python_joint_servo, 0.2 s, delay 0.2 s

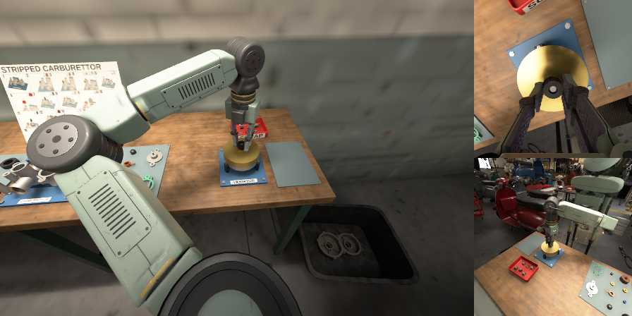R joints -50 105 71 110 69 102 -40, 653 -61 117, 0 0 -100, -41 -91 0, 28. Torso joints 552. Base. Head -5 46. Camera 235 -7 483, 69 -6 -72, -9 -100 0
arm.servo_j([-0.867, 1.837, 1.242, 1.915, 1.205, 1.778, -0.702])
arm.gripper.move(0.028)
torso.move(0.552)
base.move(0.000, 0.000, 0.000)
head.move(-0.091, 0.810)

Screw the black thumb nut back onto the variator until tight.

arm.servo_j([-0.868, 1.830, 1.242, 1.919, 1.210, 1.777, 0.252])
arm.gripper.move(0.018)
torso.move(0.553)
